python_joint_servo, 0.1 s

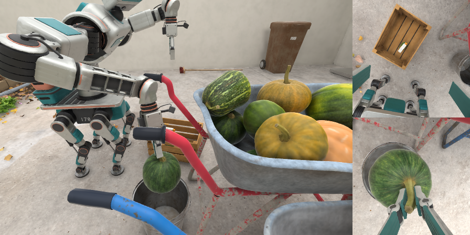R joints 122 96 -104 127 80 -81 -139, 487 -569 522, 12 -23 -96, 37 -89 26, 14. L joints 153 9 -87 99 144 -113 128, 572 -24 791, 0 0 -100, 0 -100 0, 144. Torso joints 25. Camera 540 -1114 1001, 4 86 -50, 100 -6 -2
right.servo_j([2.122, 1.676, -1.814, 2.214, 1.395, -1.422, -2.427])
right.gripper.move(0.014)
left.servo_j([2.671, 0.150, -1.524, 1.722, 2.512, -1.973, 2.234])
left.gripper.move(0.144)
torso.move(0.025)

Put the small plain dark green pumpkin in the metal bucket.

right.servo_j([2.063, 1.639, -1.851, 2.188, 1.301, -1.347, -2.385])
right.gripper.move(0.000)
left.servo_j([2.669, 0.153, -1.524, 1.726, 2.511, -1.972, 2.235])
